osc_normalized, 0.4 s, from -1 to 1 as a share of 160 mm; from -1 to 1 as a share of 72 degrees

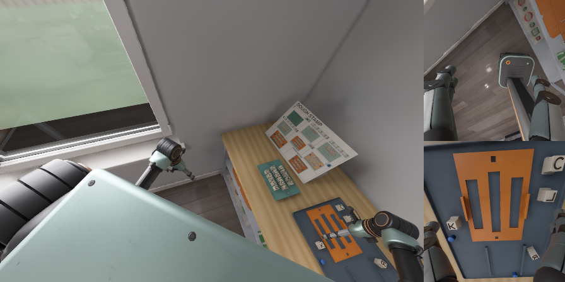R 394 -509 66, 0 0 -100, 60 -80 0, 126, tips 0 -97 130, 12 99 131, -12 98 131. L 322 290 154, 0 0 -100, 0 -100 0, 126, tips 0 75 145, 12 -74 147, -12 -74 147. Base. Camera 119 28 844, 54 23 -81, 39 -92 0

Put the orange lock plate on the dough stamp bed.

[-0.006, -0.014, -0.231, -0.008, -0.001, -0.005, -1.00, 0.000, 0.027, 0.025, 0.000, -0.046, 0.025, 0.000, -0.044, 0.028, 0.000, 0.000, 0.000, 0.000, 0.000, 0.000, -1.00, 0.000, 0.000, 0.000, 0.000, 0.000, 0.000, 0.000, 0.000, 0.000, 0.000, 0.000, 0.000]
